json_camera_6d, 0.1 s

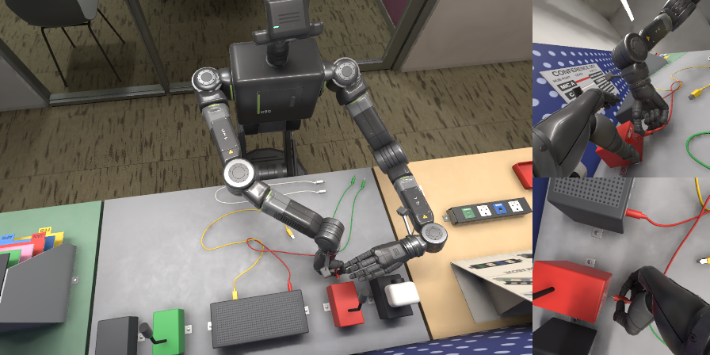R 236 318 961, 69 58 43, -68 33 65, 1, tips 17 35 107, 19 56 108, 7 45 62, -10 43 56, -22 42 51. L 280 263 888, -60 55 58, 72 5 70, 96, tips 15 12 123, 21 -106 124, 4 -106 125, -13 -107 122, -28 -104 102. Base. Camera 1851, 2 -44 -90
{"right": {"position": [0.236, 0.318, 0.961], "rotation": [-0.238, 0.739, -0.630, -0.683, 0.334, 0.650], "gripper": 0.001, "thumb": [0.017, 0.035, 0.107], "index": [0.019, 0.056, 0.108], "middle": [0.007, 0.045, 0.062], "ring": [-0.010, 0.043, 0.056], "little": [-0.022, 0.042, 0.051]}, "left": {"position": [0.280, 0.263, 0.888], "rotation": [-0.349, -0.835, 0.425, 0.716, 0.055, 0.696], "gripper": 0.096, "thumb": [0.015, 0.012, 0.123], "index": [0.021, -0.106, 0.124], "middle": [0.004, -0.106, 0.125], "ring": [-0.013, -0.107, 0.122], "little": [-0.028, -0.104, 0.102]}, "base": [0.000, 0.000, 0.000]}

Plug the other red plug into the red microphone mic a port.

{"right": {"position": [0.237, 0.323, 0.959], "rotation": [-0.242, 0.737, -0.631, -0.684, 0.331, 0.649], "gripper": 0.000, "thumb": [0.018, 0.040, 0.104], "index": [0.019, 0.051, 0.106], "middle": [0.007, 0.045, 0.062], "ring": [-0.010, 0.043, 0.056], "little": [-0.021, 0.042, 0.051]}, "left": {"position": [0.280, 0.263, 0.889], "rotation": [-0.349, -0.835, 0.425, 0.716, 0.055, 0.696], "gripper": 0.096, "thumb": [0.015, 0.012, 0.123], "index": [0.021, -0.106, 0.124], "middle": [0.004, -0.106, 0.125], "ring": [-0.013, -0.107, 0.122], "little": [-0.028, -0.104, 0.102]}, "base": [0.000, 0.000, 0.000]}
